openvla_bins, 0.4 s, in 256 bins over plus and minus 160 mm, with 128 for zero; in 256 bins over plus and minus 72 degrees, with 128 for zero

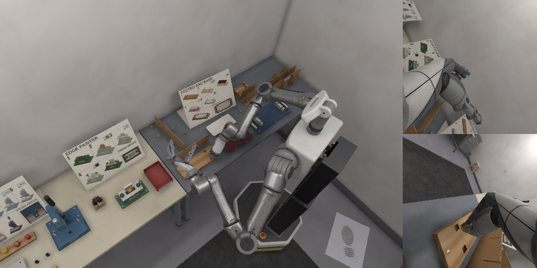R 69 142 1904, -42 42 80, -37 73 -58, 0, tips 17 39 135, 18 56 136, 7 47 76, -11 45 67. L -91 48 1453, 11 -91 39, 99 11 -4, 104, tips 9 10 133, 25 -112 135, 7 -113 135, -11 -113 131. Base. Camera 1735, 4 -54 -84

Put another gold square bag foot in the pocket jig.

127 135 139 128 128 128 1 128 128 128 128 128 128 128 128 128 128 128 128 128 128 128 128 128 128 255 128 128 128 128 128 128 128 128 128 128 128 128 128 128 128
